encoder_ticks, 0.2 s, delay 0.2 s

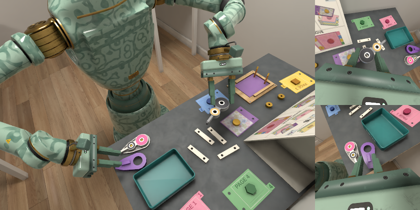R joints 117 80 -121 114 -72 43 -60, 497 -284 61, 32 62 -71, 88 -47 -1, 26. L joints 87 36 -69 107 -143 77 10, 607 59 138, 53 -44 -73, -63 -78 2, 44. Torso joints 217. Camera 806 -282 596, -55 32 -77, 63 77 -13
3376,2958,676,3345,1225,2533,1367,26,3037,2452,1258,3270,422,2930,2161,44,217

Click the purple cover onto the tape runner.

3335,2911,674,3326,1242,2476,1377,26,3037,2452,1258,3271,422,2930,2161,34,217
